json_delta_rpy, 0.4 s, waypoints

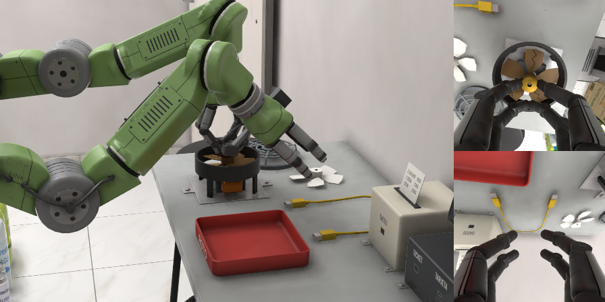R 685 -151 121, 69 6 -73, -8 100 0, 36, tips 18 -26 147, 18 26 146, -18 26 146, -18 -26 147. L 594 46 85, 1 0 -100, -100 -10 -1, 19, tips 18 18 146, 18 -17 146, -18 -6 142, -18 6 142. Base. Camera 211 -1291 609, 26 90 -36, 96 -28 0

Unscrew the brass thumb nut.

{"right": {"position": {"x": 0.1, "y": 0.0, "z": 0.5}, "thumb": {"thumb_x": 0.0, "thumb_y": 0.1, "thumb_z": 0.0}, "index": {"index_x": 0.0, "index_y": 0.7, "index_z": 0.7}, "middle": {"middle_x": 0.0, "middle_y": 0.2, "middle_z": 0.1}, "ring": {"ring_x": 0.0, "ring_y": -0.1, "ring_z": -0.1}}, "left": {"position": {"x": -2.0, "y": 0.2, "z": 2.1}, "rotation": {"roll": -0.2, "pitch": 0.3, "yaw": 5.6}, "grip": 0.03, "thumb": {"thumb_x": 0.1, "thumb_y": -14.8, "thumb_z": -6.4}, "index": {"index_x": 0.0, "index_y": 22.8, "index_z": -10.1}, "middle": {"middle_x": 0.0, "middle_y": 9.8, "middle_z": -4.7}, "ring": {"ring_x": 0.0, "ring_y": -9.8, "ring_z": -4.7}}, "base": {"forward": -0.1, "left": 0.0, "turn_left": 0.0}}
